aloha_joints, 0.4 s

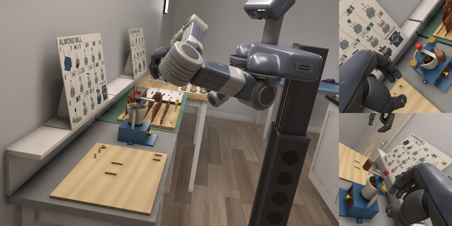R joints 71 56 -35 86 112 -104 -54, 421 -322 267, 22 48 -85, 31 79 53, 20, tips 15 30 124, 21 64 125, 4 64 125, -12 65 122, -28 67 109. L joints 32 106 -61 112 83 -88 60, 409 16 325, 3 -7 -100, -91 42 -6, 30, tips 14 -24 125, 23 -69 125, 7 -69 125, -10 -40 66, -22 -39 59. Torso joints 589. Base. Camera 272 1210 549, 7 -95 -29, -99 -11 13
[0.556, 1.854, -1.056, 1.957, 1.449, -1.528, 1.051, 0.31, 0.014, -0.024, 0.125, 0.023, -0.069, 0.125, 0.007, -0.069, 0.125, -0.010, -0.040, 0.066, -0.022, -0.039, 0.059, 1.248, 0.979, -0.608, 1.507, 1.958, -1.812, -0.938, 0.20, 0.015, 0.030, 0.124, 0.021, 0.064, 0.125, 0.004, 0.064, 0.125, -0.012, 0.065, 0.122, -0.028, 0.067, 0.109, 0.589, 0.000, 0.000, 0.000]

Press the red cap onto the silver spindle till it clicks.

[0.603, 1.840, -0.987, 1.996, 1.491, -1.579, 1.039, 0.31, 0.015, -0.024, 0.125, 0.023, -0.069, 0.125, 0.007, -0.069, 0.125, -0.010, -0.040, 0.066, -0.021, -0.039, 0.058, 1.247, 0.978, -0.609, 1.506, 1.956, -1.812, -0.940, 0.21, 0.015, 0.029, 0.124, 0.021, 0.064, 0.125, 0.004, 0.065, 0.125, -0.012, 0.065, 0.122, -0.028, 0.067, 0.109, 0.590, 0.000, 0.000, 0.000]
